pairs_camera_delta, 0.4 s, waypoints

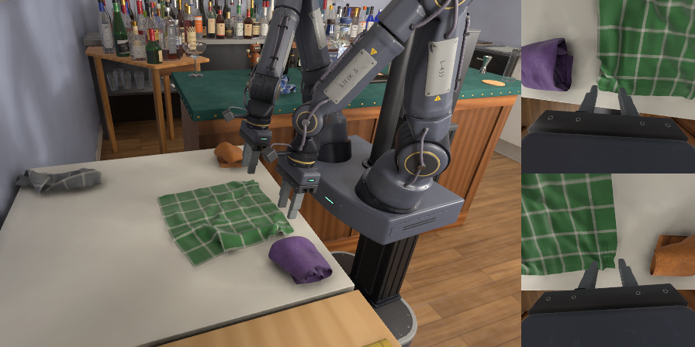R -35 -22 972, -20 89 42, -41 -46 79, 37. L 63 82 799, -19 88 43, -41 -47 79, 38. Base. Camera 1301, 4 -87 -49

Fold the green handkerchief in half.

R: position x=-110 y=+7 z=-65 rotation rx=+0.3 ry=-0.4 rz=-1.0 | L: position x=-7 y=-25 z=+0 rotation rx=+1.5 ry=+1.4 rz=-3.9 | base forward=+0 left=+0 turn_left=+0.0
